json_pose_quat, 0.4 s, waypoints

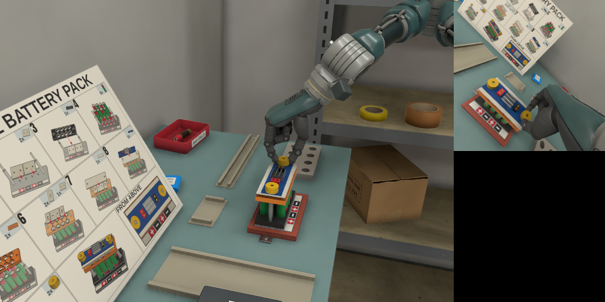R 454 -148 104, 0 0 -100, 97 23 0, 8, tips 15 31 124, 15 63 125, 6 45 63, -11 42 56, -22 42 51. Base. Camera 289 666 517, 30 -85 -44, -94 -33 0
{"arm": {"position": [0.454, -0.148, 0.104], "rotation": [0.002, -0.621, -0.784, 0.000], "gripper": 0.008, "thumb": [0.015, 0.031, 0.124], "index": [0.015, 0.063, 0.125], "middle": [0.006, 0.045, 0.063], "ring": [-0.011, 0.042, 0.056], "little": [-0.022, 0.042, 0.051]}, "base": [0.000, 0.000, 0.000]}

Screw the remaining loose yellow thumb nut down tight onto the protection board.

{"arm": {"position": [0.455, -0.148, 0.105], "rotation": [-0.004, -0.898, -0.440, 0.001], "gripper": 0.000, "thumb": [0.018, 0.046, 0.119], "index": [0.017, 0.050, 0.121], "ring": [-0.011, 0.043, 0.056]}}
